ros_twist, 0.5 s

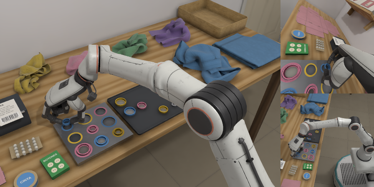R 770 57 813, 0 1 -100, 72 70 0, 12, tips 24 43 154, 25 88 156, 9 64 89, -15 61 80, -31 59 72. Camera 138 383 1529, 50 -57 -65, -74 -67 2

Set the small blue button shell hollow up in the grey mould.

twist: {linear: {x: 0.001, y: 0.000, z: -0.028}, angular: {x: 0.00, y: 0.00, z: 0.00}}
gripper: {position: 0.000}
thumb: {thumb_x: 0.000, thumb_y: 0.000, thumb_z: 0.000}
index: {index_x: 0.000, index_y: 0.000, index_z: 0.000}
middle: {middle_x: 0.000, middle_y: 0.000, middle_z: 0.000}
ring: {ring_x: 0.000, ring_y: 0.000, ring_z: 0.000}
little: {little_x: 0.000, little_y: 0.000, little_z: 0.000}
